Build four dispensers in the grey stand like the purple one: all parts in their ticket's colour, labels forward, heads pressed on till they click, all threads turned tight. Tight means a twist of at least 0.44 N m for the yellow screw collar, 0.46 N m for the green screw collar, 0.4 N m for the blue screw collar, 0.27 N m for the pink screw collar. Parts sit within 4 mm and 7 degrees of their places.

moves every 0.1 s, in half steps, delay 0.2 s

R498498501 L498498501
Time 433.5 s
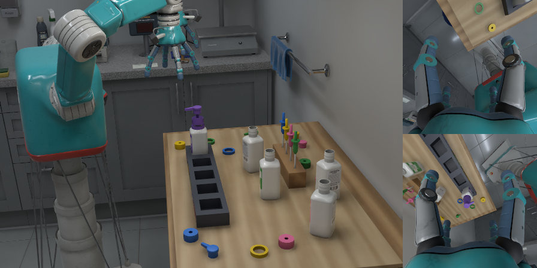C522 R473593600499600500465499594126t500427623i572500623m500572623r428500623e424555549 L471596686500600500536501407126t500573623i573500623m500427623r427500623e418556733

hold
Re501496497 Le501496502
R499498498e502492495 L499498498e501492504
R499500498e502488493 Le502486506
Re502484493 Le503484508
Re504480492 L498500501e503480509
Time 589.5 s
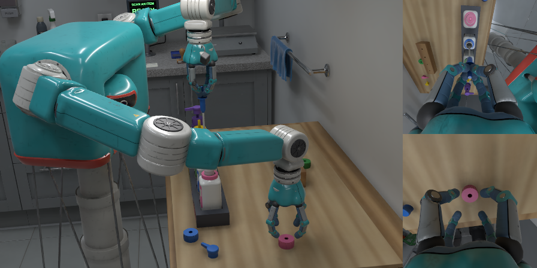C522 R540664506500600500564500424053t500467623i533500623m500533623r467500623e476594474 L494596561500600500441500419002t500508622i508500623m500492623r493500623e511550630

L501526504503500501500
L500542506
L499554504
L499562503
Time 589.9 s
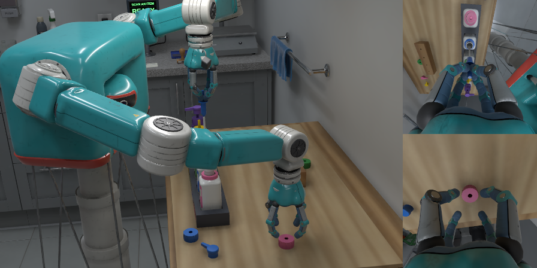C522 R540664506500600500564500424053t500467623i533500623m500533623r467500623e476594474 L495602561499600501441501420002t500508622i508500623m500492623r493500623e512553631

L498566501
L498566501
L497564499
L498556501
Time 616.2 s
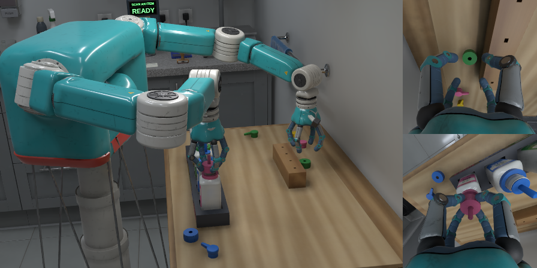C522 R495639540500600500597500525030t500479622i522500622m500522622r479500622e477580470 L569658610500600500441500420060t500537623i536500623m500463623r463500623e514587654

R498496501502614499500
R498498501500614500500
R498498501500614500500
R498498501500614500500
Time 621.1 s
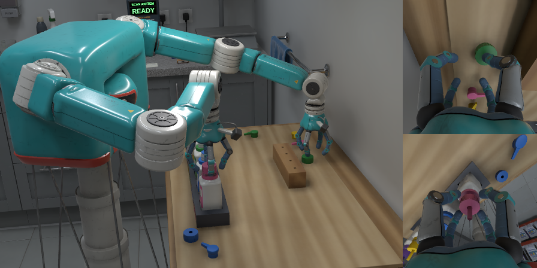C522 R495639540499600500401499487048t500470623i530500623m500531623r470500623e475590471 L579669627500600500440500420060t500537623i536500623m500463623r463500623e513595648

L499480503
L498470501
L494466496
L486472484t500498500i498500500m500502500r502500500
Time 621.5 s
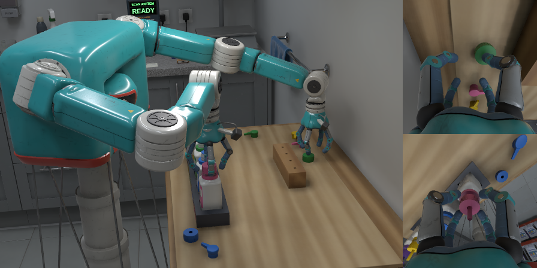C522 R496639540499600500401499487048t500470623i530500623m500531623r470500623e475590471 L580667629500600500440500420060t500537623i536500623m500463623r463500623e513593650

L476480468t500493498i490500498m500510498r511500498
L472488463t500498500i498500500m500503500r503500500
L476496470t500491498i488500497m500512497r512500497
L483500483t500501501i503500501m500498501r497500501
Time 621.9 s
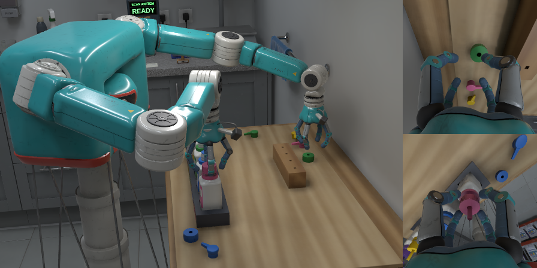C522 R496639540499600500401499487048t500470623i530500623m500531623r470500623e475590471 L576663624500600500440500420052t500533622i532500622m500468622r468500623e514590655

L491500493m500497501
hold
hold
hold
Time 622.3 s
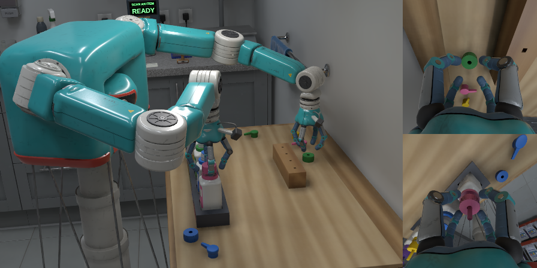C522 R495639540499600500401499487048t500470623i530500623m500531623r470500623e475590471 L574663621500600500441500420051t500532623i532500623m500468623r468500623e513590656

L498502501
L500506500
L500514500
L498518501
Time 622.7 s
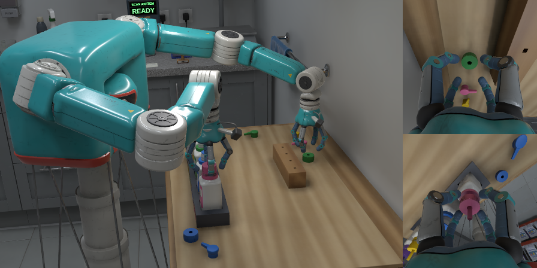C522 R495639540499600500401499487048t500470623i530500623m500531623r470500623e475590471 L574664621500600500441500420053t500533623i534500623m500467623r466500623e513590655

L499520503
L498520501
L498520501
L498516501t500496500i496500500m500504500r505500500
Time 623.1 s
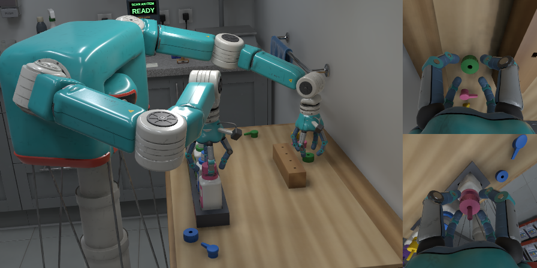C522 R495639540499600500401499487048t500470623i530500623m500531623r470500623e475590471 L574669621500600500441500420053t500533623i534500623m500467623r466500623e513593653

L498510501t500488500i489500500m500512500r512500500
L498506501i489500500
Lt500497499i496500499m500504499r504500499
Lt500492497i488500496m500512495r513500495
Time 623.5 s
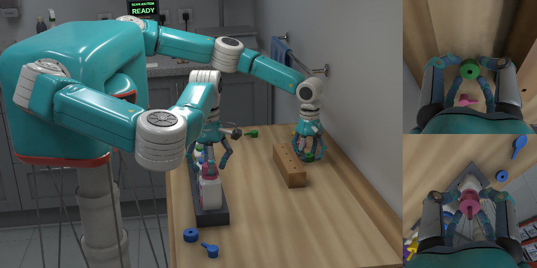C522 R495639540499600500401499487048t500470623i530500623m500531623r470500623e475590471 L574672621500600500440500420036t500524623i526500623m500474623r474500624e513595652

Lt500486494i481500492m500520491r520500491
Lt500482492i476500489m500524488r524500488
Lt500484493
Lm500522489
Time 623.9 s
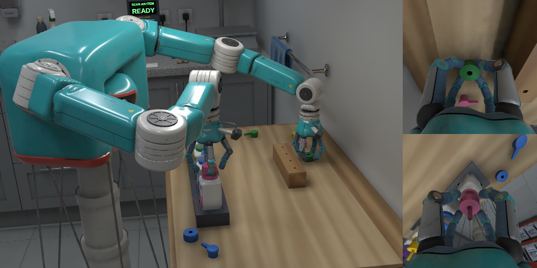C522 R495639540499600500401499487048t500470623i530500623m500531623r470500623e475590471 L574672621500600500440500420030t500521622i522500622m500478622r479500622e513595652

R498494501 L497494499
R498484501 L497484499
R497468497t500497500i503500500m500503500r497500501 L497468499
R491442486 L490440495
R482426473t500497500 L476418492500496500500
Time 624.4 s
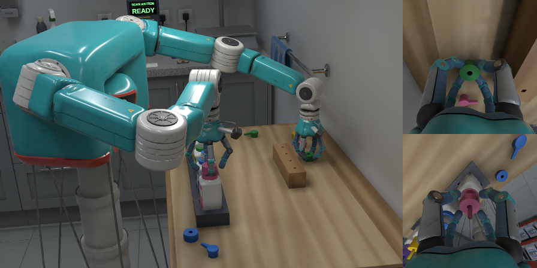C522 R496637540499600500401500487048t500470623i530500623m500531623r470500623e475588470 L574670621500600500440500420029t500521622i522500622m500478622r479500622e513593653

R470438453r498500500 L455406480500474500500
R465468438 L433408469500452500500
R464512430 L420416461498436501500
R465550434 L412428457499426503500
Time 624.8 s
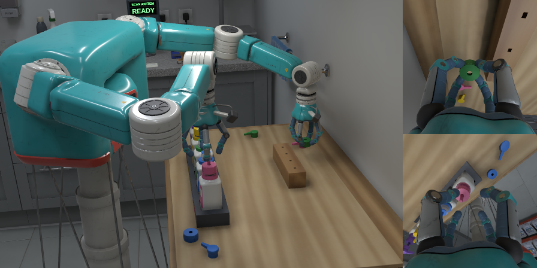C522 R491625533500600500401500487054t500466623i533500623m500533623r467500623e470581462 L567654618500600500451501413029t500521622i522500622m500478622r479500622e513582664

R470578447 L410440458499422503500
R479592459497500499500 L412446457500422500500
R485600471 L410454458501422502500
R489602483 L410458456499422503500
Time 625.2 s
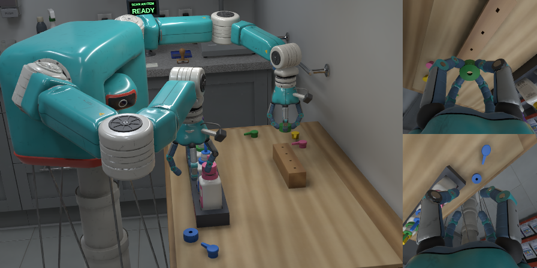C522 R485637520499600501401499487054t500466623i533500623m500533623r466500623e459589451 L549639609501600500502500400029t500521622i522500622m500478622r479500622e512574670

R494590489 L410462456499422503500
R496572495 L411464456500422500500
R497550497 L410468458501422502500
R497530499 L410470458499422503500
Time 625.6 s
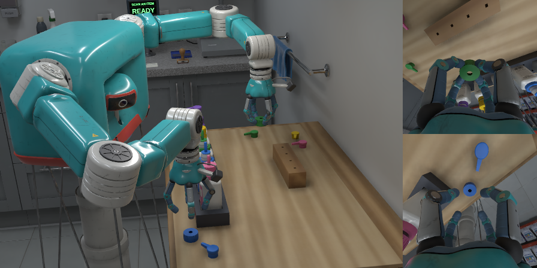C522 R483659516500600500401500487054t500466623i533500623m500534623r466500623e454599450 L528630598501600500562500421029t500521622i522500622m500478622r479500622e512570669

R500512500 L412472457498422501500
L412474457500422500500
L415476459501424502500
L418478462501428502500
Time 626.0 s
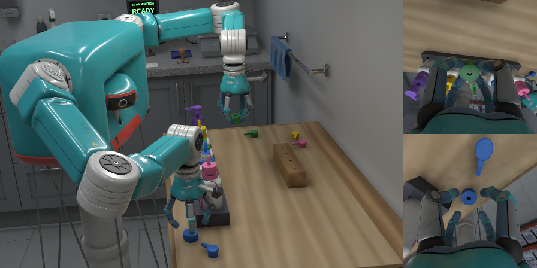C522 R483664516500600500401500487054t500466623i533500623m500534623r466500623e453602451 L512625590501600500592499460029t500521622i522500622m500478622r479500622e514567661

L428482467501440502500
L443486472500454500500
L459490481500474500500
L472494489
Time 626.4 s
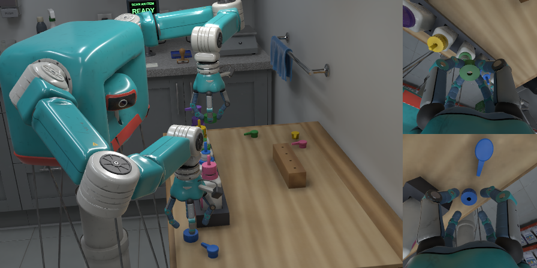C522 R483664516500600500401500487054t500466623i533500623m500534623r466500623e453602451 L495621582500600500600500507029t500521622i522500622m500478622r479500622e515564650

L487496494
hold
hold
hold
